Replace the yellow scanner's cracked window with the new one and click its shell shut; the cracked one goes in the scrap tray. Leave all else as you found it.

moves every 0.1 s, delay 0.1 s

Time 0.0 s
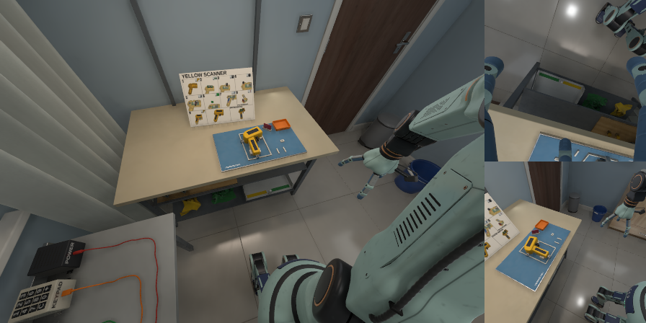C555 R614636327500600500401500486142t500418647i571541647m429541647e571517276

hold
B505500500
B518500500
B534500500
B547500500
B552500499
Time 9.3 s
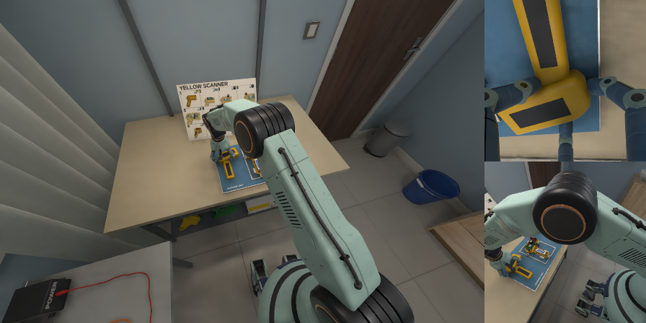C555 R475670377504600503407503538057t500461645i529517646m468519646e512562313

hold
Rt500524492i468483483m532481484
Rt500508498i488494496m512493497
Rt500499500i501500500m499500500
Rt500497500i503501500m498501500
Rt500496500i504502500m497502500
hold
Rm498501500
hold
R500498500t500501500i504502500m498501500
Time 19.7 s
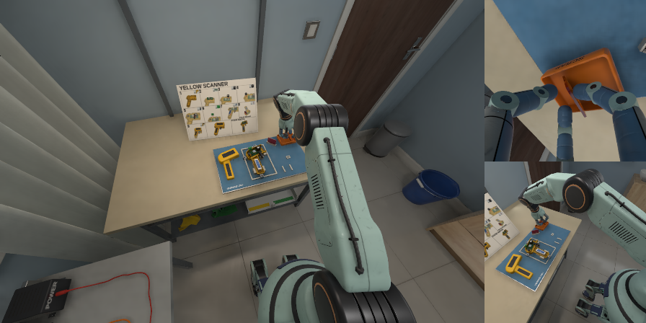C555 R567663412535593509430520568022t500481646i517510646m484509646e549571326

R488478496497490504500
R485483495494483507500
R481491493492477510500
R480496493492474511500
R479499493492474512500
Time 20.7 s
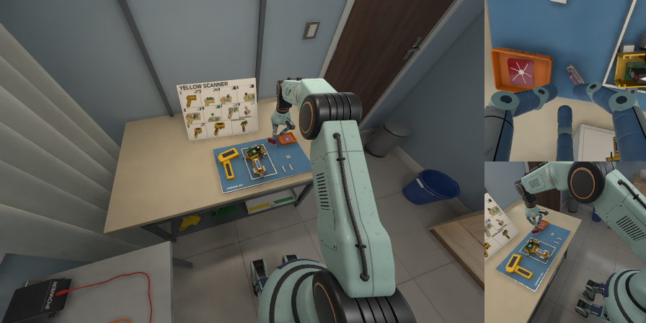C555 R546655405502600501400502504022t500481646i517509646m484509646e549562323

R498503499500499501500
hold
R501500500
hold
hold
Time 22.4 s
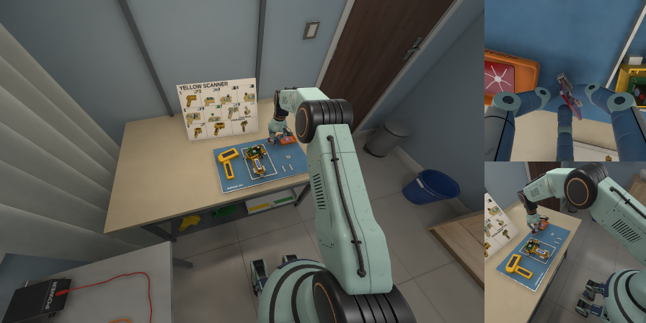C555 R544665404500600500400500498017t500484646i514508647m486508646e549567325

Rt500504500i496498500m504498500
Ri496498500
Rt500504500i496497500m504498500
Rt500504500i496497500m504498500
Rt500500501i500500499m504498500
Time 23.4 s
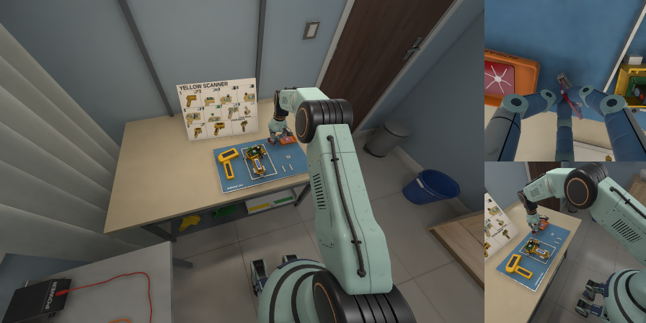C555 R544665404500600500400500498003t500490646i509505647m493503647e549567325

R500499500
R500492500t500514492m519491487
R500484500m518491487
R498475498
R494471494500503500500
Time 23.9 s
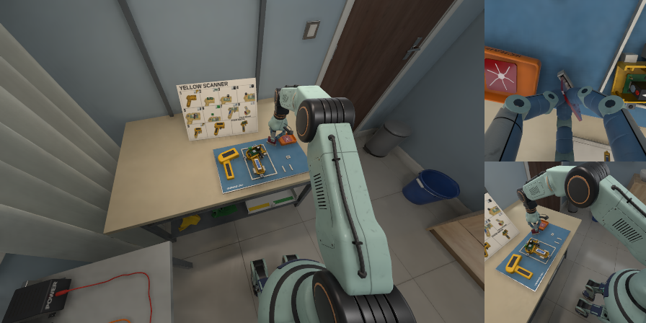C555 R544662404500600500400500498000t500492645i508505646m494502645e549565324

R485477486498514500500
R478488480497527501500
R474496477497532502500
R475502477497531502500
R482510482498521501500
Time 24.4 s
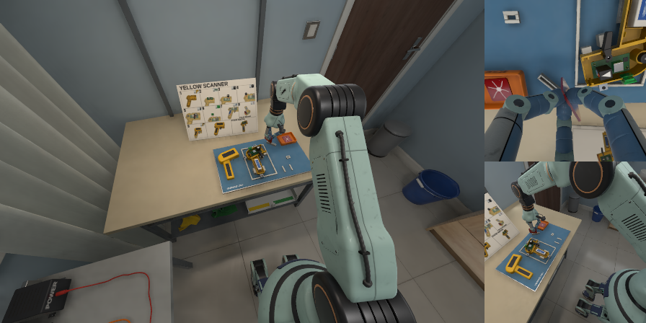C555 R536652396498600498405499531000t500492645i508505646m494502645e545554319

R490515490499509500500
R496511497m519492487
R499505499
hold
hold
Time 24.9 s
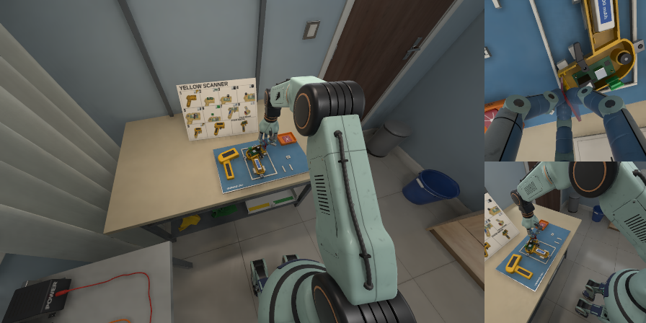C555 R530657391497600496413499549000t500492645i508505646m494502645e543553318

R500504500500498501500
R500509500500496501500
R501512500m519493488
R500513500
R500513500
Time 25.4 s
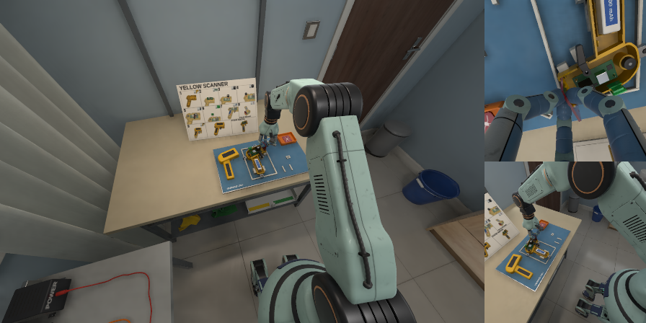C555 R531660391496600496411498545000t500492645i508505646m494502645e543554319

R500511500
R500507500
hold
R500501500
hold
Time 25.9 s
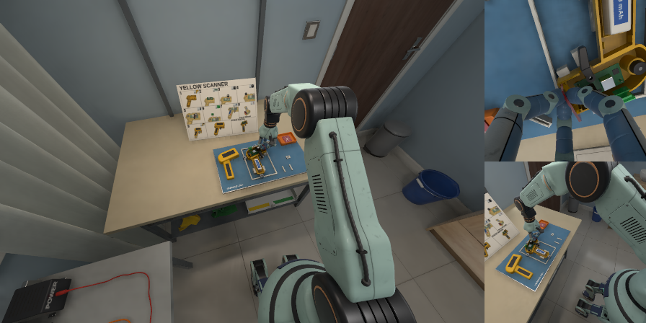C555 R530665391496600496411498545000t500492645i508505646m494502646e543557320

hold
Rt500510495i485490490m513495492
Rt500503499i495497498m504499498
Rt500499500i501501500m499501500
Rt500497500i503502500m497502500
Rt500494500i504502500m495503500
Rt500491500i508504499m490507500
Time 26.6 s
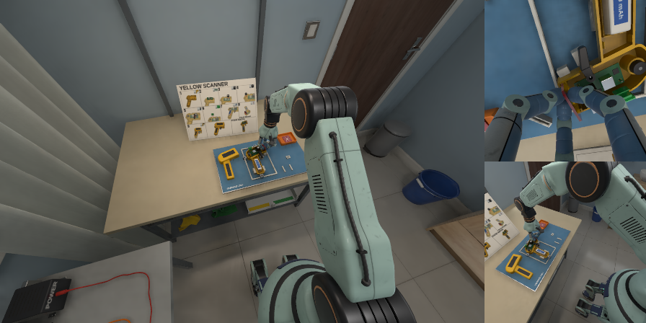C555 R531665391496600496411498545004t500491646i510507647m492503646e543557320

hold
Rt500495501i504502500m494504501
Rm498502501
hold
hold
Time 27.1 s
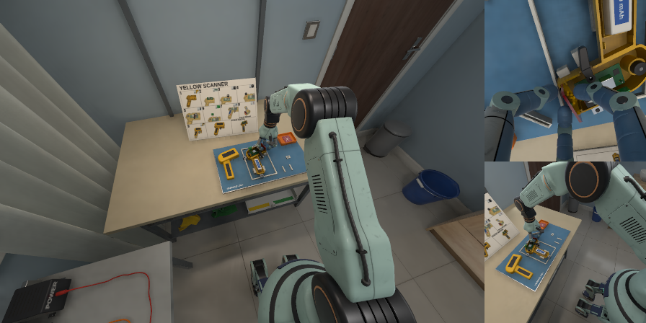C555 R531665391496600496411498545022t500481647i517510646m483509646e543557320

hold
R500499500
hold
R500498500
R500491500
R498482500501499499500
R490474496502498498500
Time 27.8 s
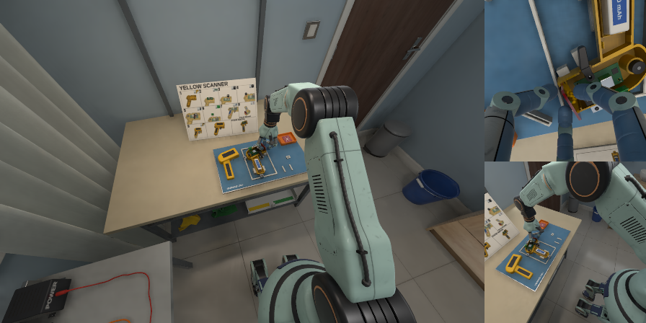C555 R531663391496600496411498545022t500481647i517510647m483510647e543556319

R479474491503497498500
R467484485504496497500
R462495483504496497500
R468500486503497498500
R478500491
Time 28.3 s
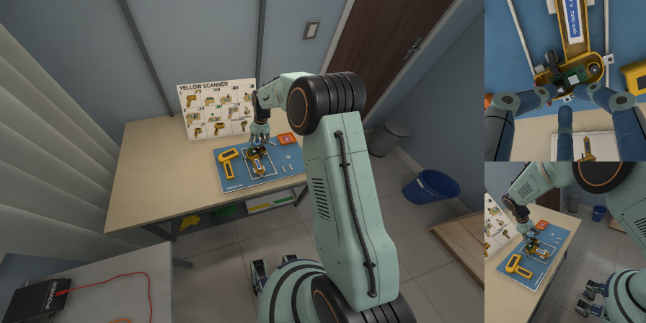C555 R518654385501600502408500540022t500481647i517510647m483510647e536546312

R489500495
R497500499500500500500
hold
hold
R496500499t500493500i506503500m494503500
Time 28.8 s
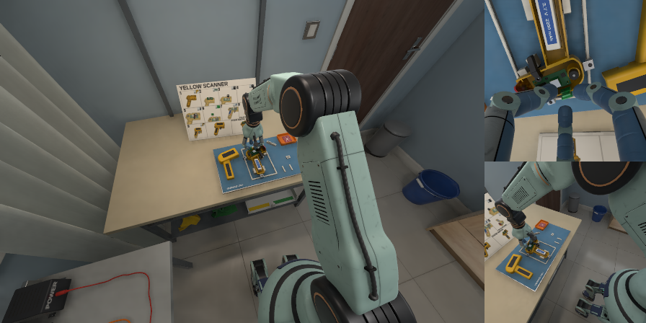C555 R512654383502600504408500539022t500481647i517510647m483510647e533545310

R491500498t500481500i516509500m484509500
R486501498t500474500i523513500m477513500
R482501498
R478501497
R475501496
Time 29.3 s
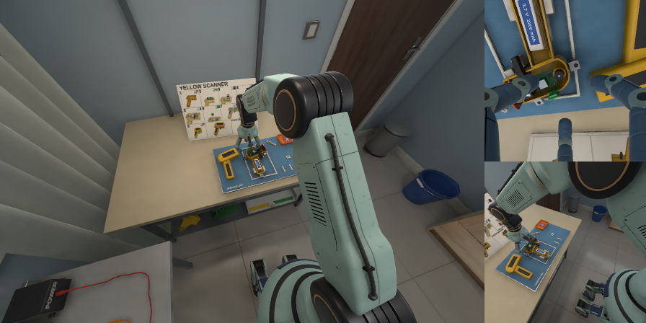C555 R505654382502600504408500539071t500456647i537522647m463521647e531545310

R474501496
R473501496
R473501496
R473502496
R473501496
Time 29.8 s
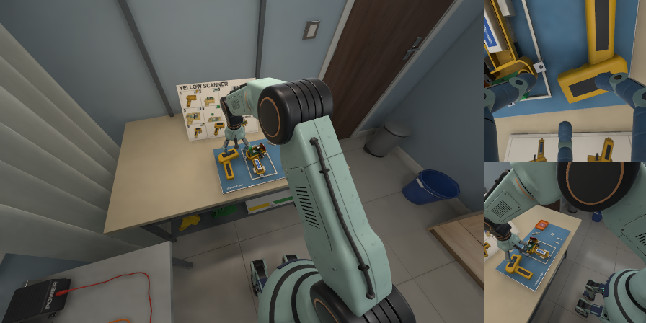C555 R491654379502600504408500539076t500454647i540523647m460523647e524548310

R473501496
R474503496
R476505496
R482509497
R489513499
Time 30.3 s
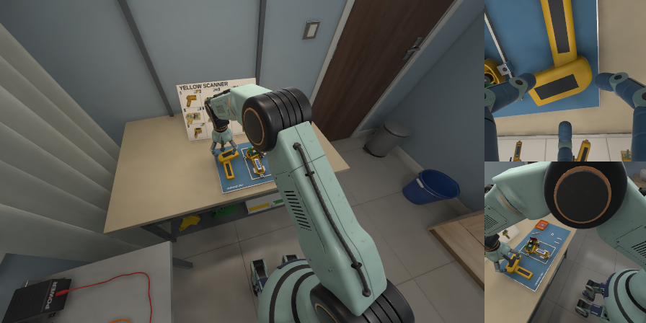C555 R477656377502600504408500539076t500454647i540523647m460523647e517552309

R495512500
R499509500
R500505500
hold
R500500500
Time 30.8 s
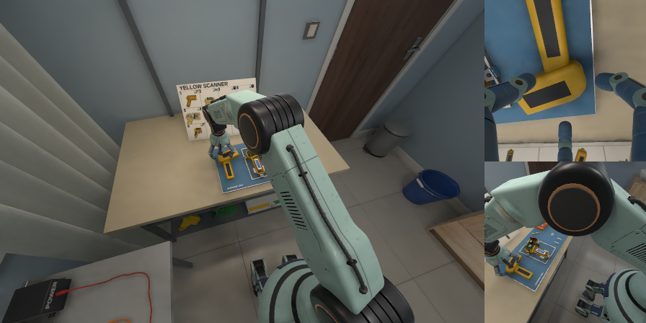C555 R475661377502600504408500539076t500454647i540523647m460523647e514556310

hold
R500501500
R500509500
R500518500
R500521501
R500519500
R500511500
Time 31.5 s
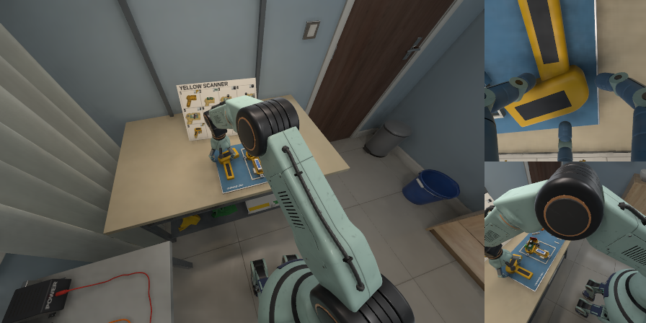C555 R475668377502600504408500539076t500454647i540523647m460523647e513559312

hold
hold
Rt500505500i496497500m504498500
hold
Rt500505500i496497500m504498500
Rt500506500i495498500m504498500
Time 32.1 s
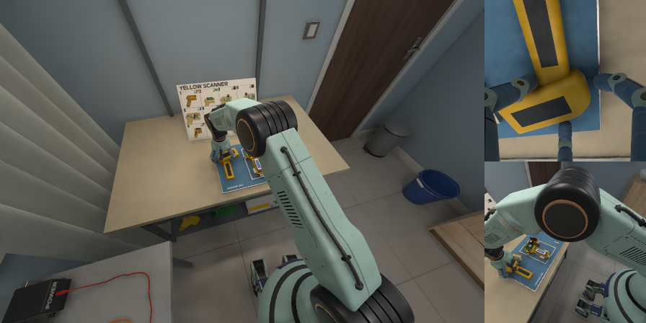C555 R475670377501600504408500539070t500458647i538522647m462522647e513561312

Rt500506500i495498500m504497500
Rt500506500i495498500m504497500
Rt500500499i495497500m500499500
Rt500508498i492495498m509494498
Rt500522492i476486490m526485490
Rt500534486i463478479m540477479
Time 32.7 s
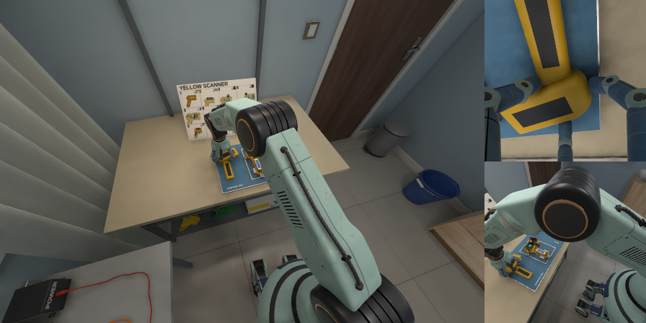C555 R475670377502600504408500539061t500462647i532519647m465520647e513561312

R501499500t500536483i460477475m542475475
R500491500t500535484i461477476
R500481500m540474476
R501468500i462477477
R506461501
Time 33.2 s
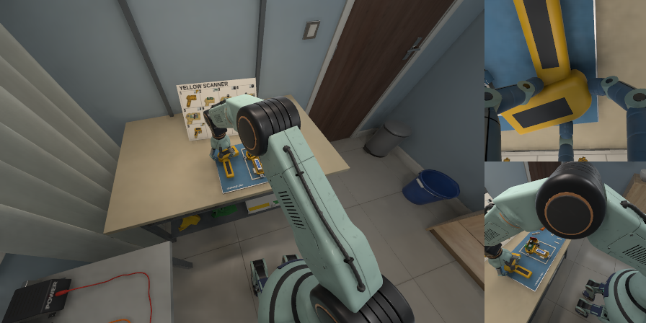C555 R475664377501600504408500539057t500464646i530518646m467521646e514558311

R521466503
R538476505500500499500
R549488507
R553496507499500498500
R554501508
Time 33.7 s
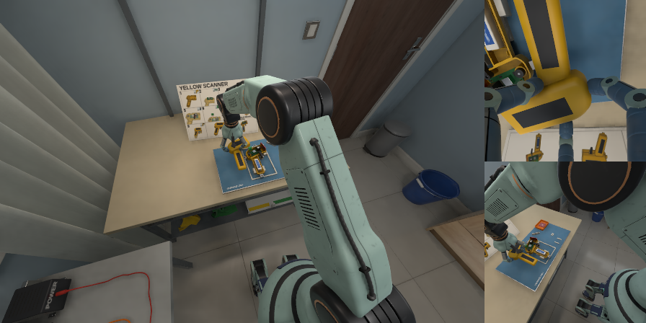C555 R493651380502600504408500539057t500464646i530518646m467520646e523547308

R551502508
R536510504
R520516502500500499500
R507513501
hold
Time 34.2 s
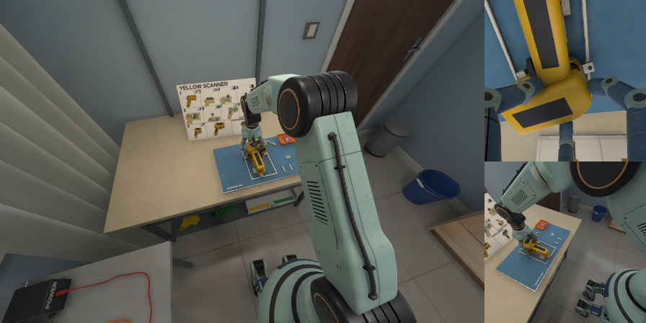C555 R512656382504600503408502539057t500464646i530518646m467520646e532545311

R500500500m539473476
hold
hold
R500504500
R501509500
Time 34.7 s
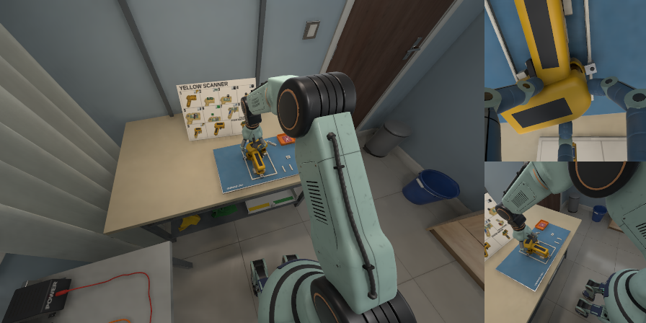C555 R512656382504600504408502539057t500464646i529518646m466520646e532546311

R501511500
R500511500
R500511500
R500510500
hold
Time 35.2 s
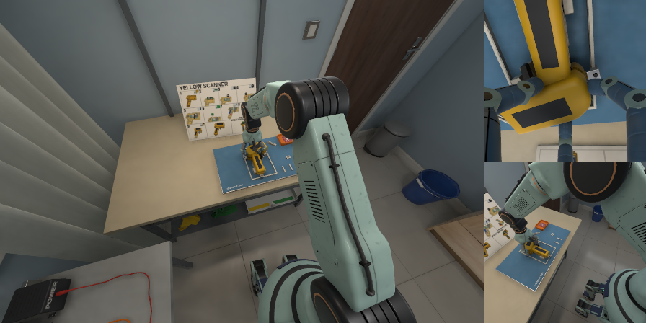C555 R513662382504600504408502539057t500464646i529518646m466520646e532549313

Ri463476477
R500500500
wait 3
R500501499
R500504499501500501500
R500507499503500502500
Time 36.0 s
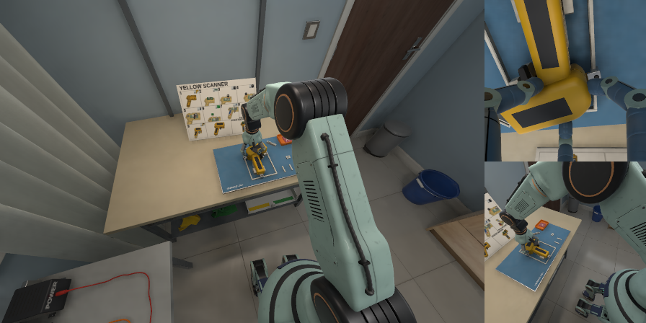C555 R512664382504600504408502539057t500464646i530518646m466520646e532550313

R500511499504500502500
R500515500503501502500
R500515500502501502500i462477476m541476476
hold
R499508500500500501500
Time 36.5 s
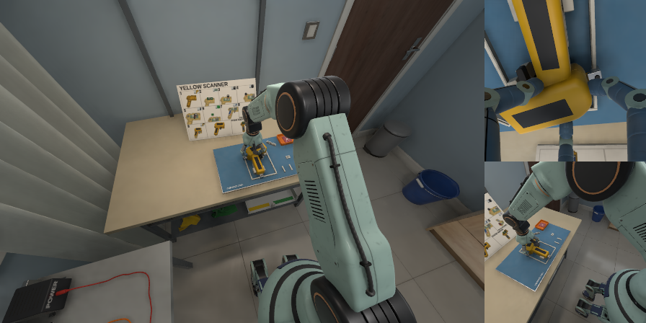C555 R512664383502600508408499539057t500464645i530519645m467521646e532548314

R499503500499500501500
R499499500499501501500
R499497500
R499496500500500500500
hold
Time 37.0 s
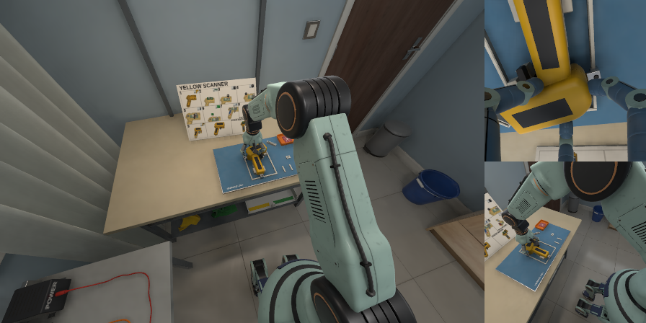C555 R512664382502600506408499539057t500464645i530519645m467521646e532548313

hold
R500497500t500527490i470482485m532481485
Rt500509498i489493497m512493497
Rt500499500i501500500m499500500
Rt500497500i502502500m498501500
Rt500495500i504502500m496502500
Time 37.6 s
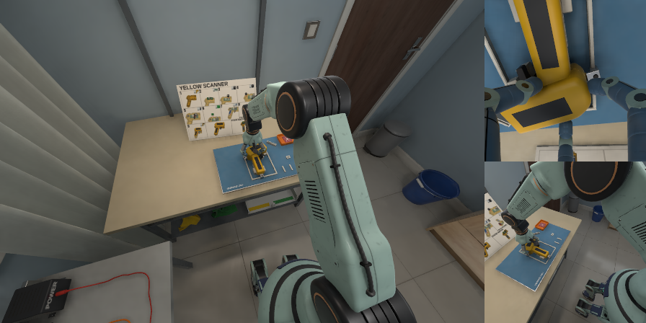C555 R512663382502600506408500539061t500462646i531519646m465521647e532548313

Rt500493500i508504500m494503500
Rt500493501
Rt500496501i506502501m498501500
hold
hold
Rm500499500
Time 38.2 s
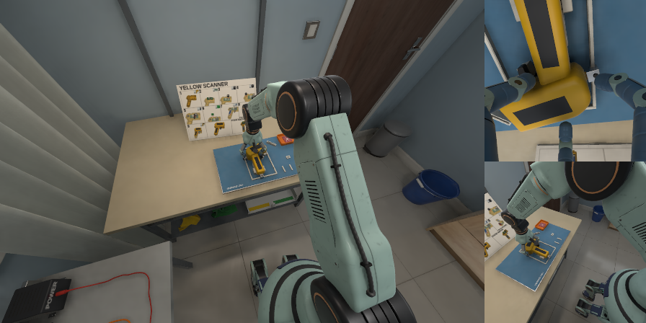C555 R512663382502600506408499539076t500454647i540523647m460524647e532548313

Rm500499500
R500494500
R500483500
R500471498
R501464495
R503461488
